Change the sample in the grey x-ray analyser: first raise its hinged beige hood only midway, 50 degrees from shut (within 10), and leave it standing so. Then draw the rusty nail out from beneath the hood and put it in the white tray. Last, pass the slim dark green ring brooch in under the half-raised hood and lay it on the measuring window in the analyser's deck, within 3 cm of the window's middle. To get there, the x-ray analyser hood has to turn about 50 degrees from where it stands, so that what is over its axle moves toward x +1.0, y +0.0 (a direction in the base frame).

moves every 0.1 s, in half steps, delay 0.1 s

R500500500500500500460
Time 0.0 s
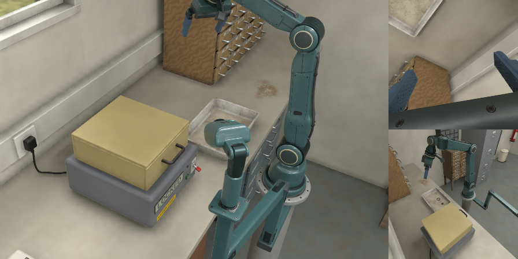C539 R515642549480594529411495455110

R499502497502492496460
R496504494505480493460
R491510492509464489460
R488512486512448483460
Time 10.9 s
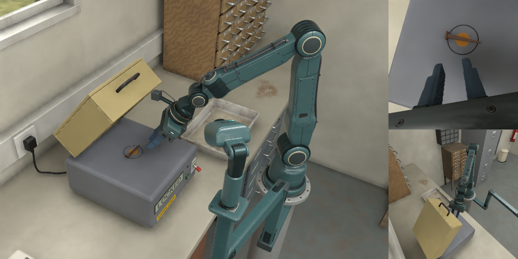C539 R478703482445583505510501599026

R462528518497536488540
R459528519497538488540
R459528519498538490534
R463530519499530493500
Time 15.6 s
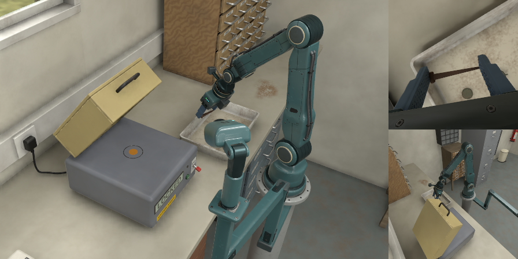C539 R528724556470590532573500568068

R550554582500508500500
R542560570502506501500
R528566547502504501500
R514568523500504500500
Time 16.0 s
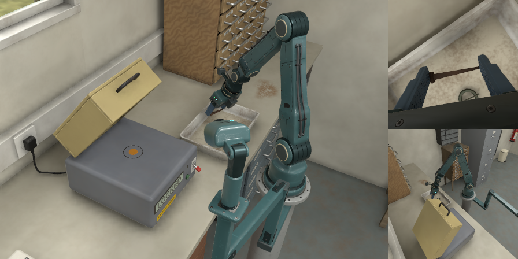C539 R536734571471590533576500565068

R506562507
R502550501
R501536498
R500526500500500500513
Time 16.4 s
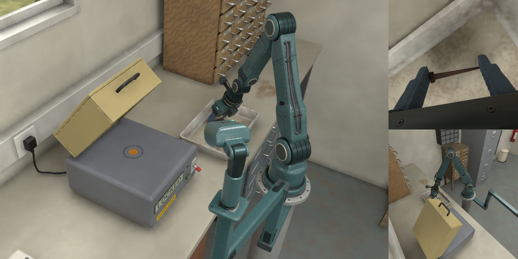C539 R538747574472590534577501563068

R500516500
hold
hold
hold
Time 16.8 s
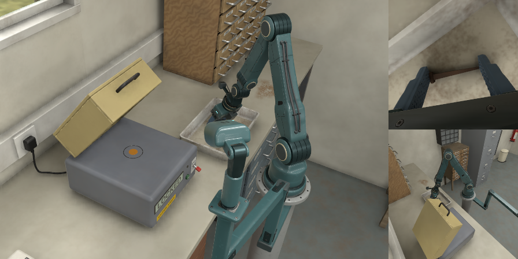C539 R538750574472590534577500563072

hold
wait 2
R500484500
R501464498500498500500
R505448493500494500500
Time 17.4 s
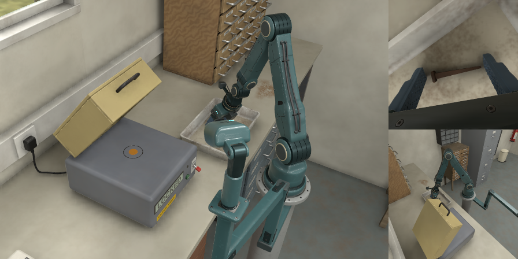C539 R538749574472590534577500564081

R513446486499486497478
R521456476499478497500
R527472468498470499500
R528484464498466499500
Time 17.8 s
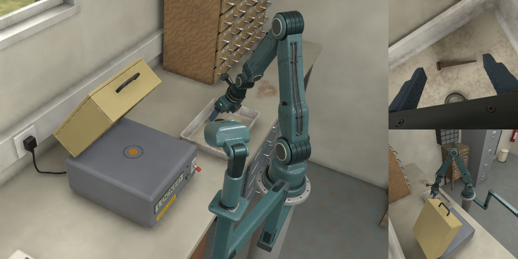C539 R540739571470590531571500570071

R531488463500464500500
R530490465500466500500
R530490465500466500500
R528492466500466500500
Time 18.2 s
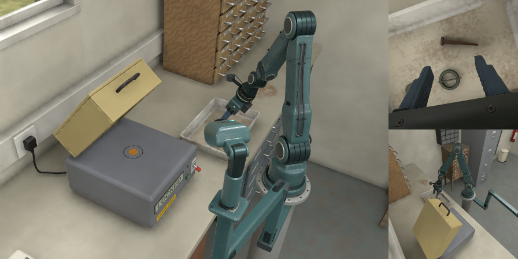C539 R547736564463590522552500586059

R528492466501468503500
R523492473501474503500
R518494479499480502500
R509496489500490500500
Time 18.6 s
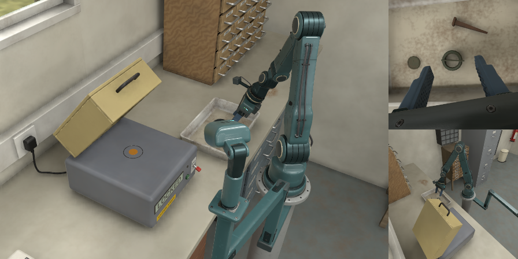C539 R552734557458590514532500595059

hold
hold
hold
R489520504500488500500
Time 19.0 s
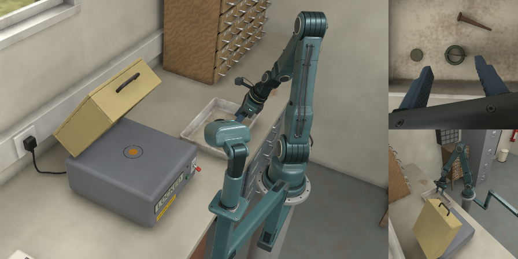C539 R554733556458590512527500596059

R478538506500476500500
R473550508500472500500
R475550507500474500500
R481546505500480500500
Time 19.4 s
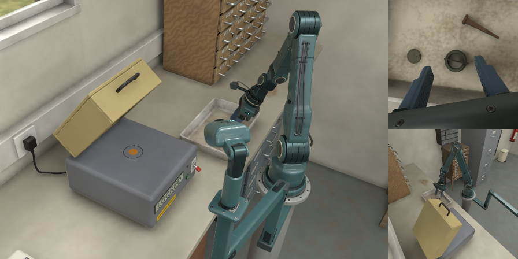C539 R550740557457590506515500599059

R488538502500490500500
R496532500
R498526499
R500516500
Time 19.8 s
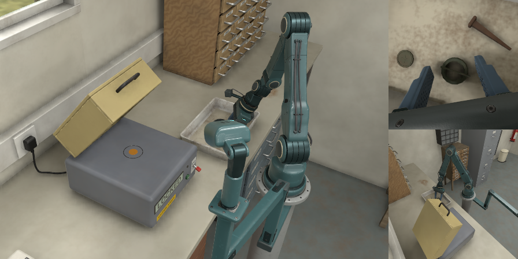C539 R547748558456590502505500600059

R500506500
hold
R500504500500500500474
hold
hold
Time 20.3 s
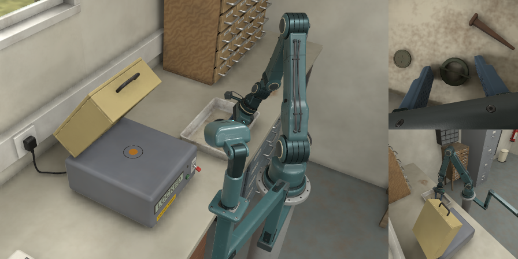C539 R547750557456590502505500600059

hold
hold
hold
R500492500501500498492
R500470500
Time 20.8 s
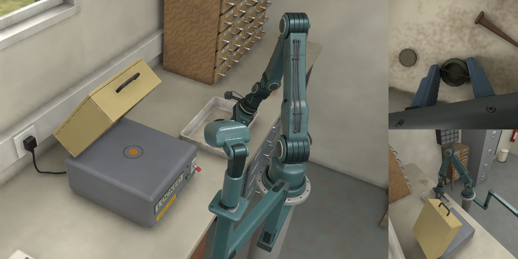C539 R547750557456590502505500600038

R496444498
R492428494500500500504
R487428490
R486442487
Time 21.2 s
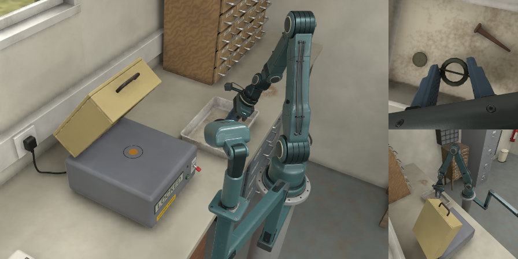C539 R546736556457590503505500600038

R489462491
hold
R498496499
hold
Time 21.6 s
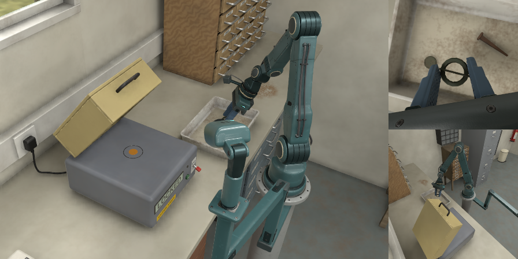C539 R544731555456590502505500600038

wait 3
R486492487500504500500
R468482473500506500500
R447470456500508500500
R432464445500510500500
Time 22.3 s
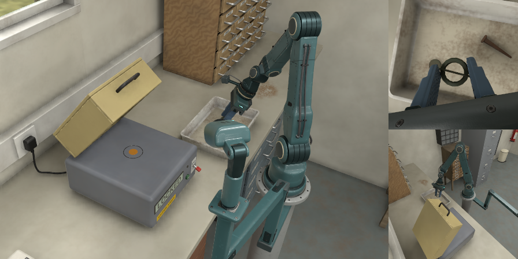C539 R541730552457590504507500600038

R427460438500512500500
R424458435499514502500
R424458435499514502500
R422458434499512502500
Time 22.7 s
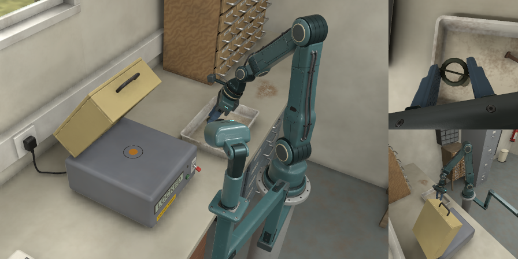C539 R527722540457590507516499599038

R421462431497512501500
R422466429497510501500
R422470429500510500500
R420472427500508500500
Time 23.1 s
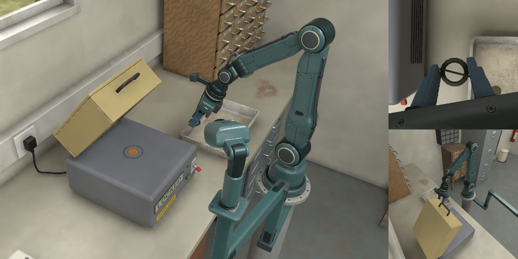C539 R509713524458590511525500597038

R419480424499508502500
R422486423499506502500
R423494421
R422500419500502500500
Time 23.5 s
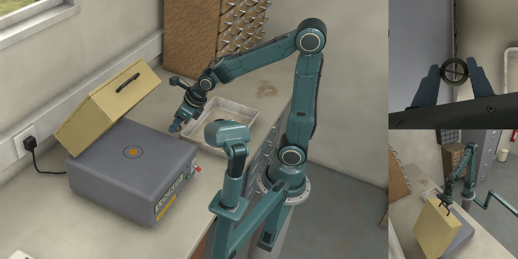C539 R493709508458590513530500595038

R424504419
R427506423
R434510437
R443514451
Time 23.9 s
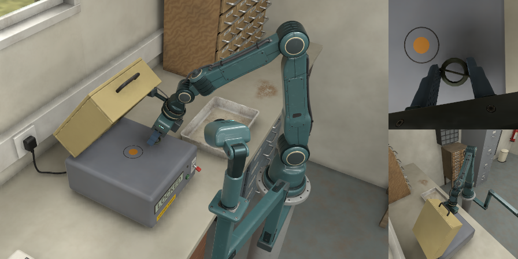C539 R479710494459590514531500595038

R453518473
R462522492
R470522504
R477518508500500500514
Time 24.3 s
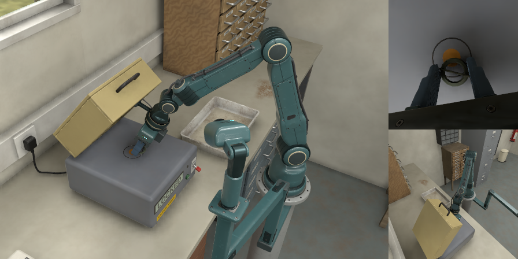C539 R469714487459590514531500595038

R486510507
hold
R497502501
hold
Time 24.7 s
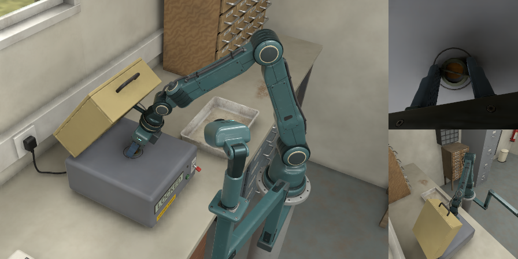C539 R466716488459590514531500595038

hold
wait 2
R512486497
R527470494500498500500
R546460494500496500500
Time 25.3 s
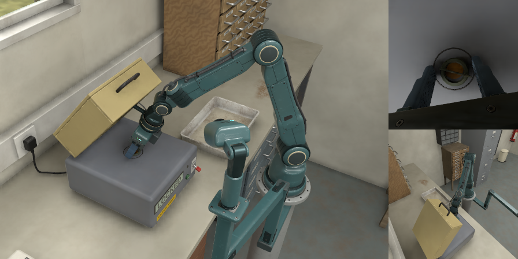C539 R467714488459590514531500595052

R565464495499494497500
R584464497499492497500
R597464498499490497500
R603464498499490497500
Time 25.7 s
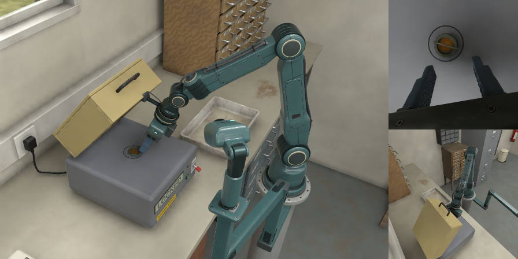C539 R479707487459590512527500596052

R603466498500490496500
R589470497502490496500
R577474498501492498500
R555480500499494497500
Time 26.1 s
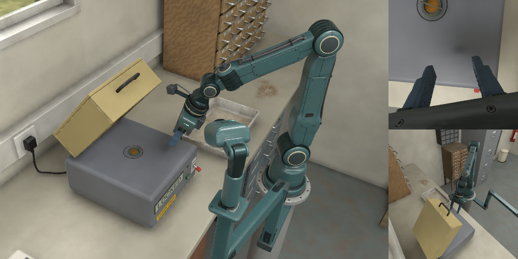C539 R499700487460591509520500598052

R538486499499496497500
R520494500
hold
hold
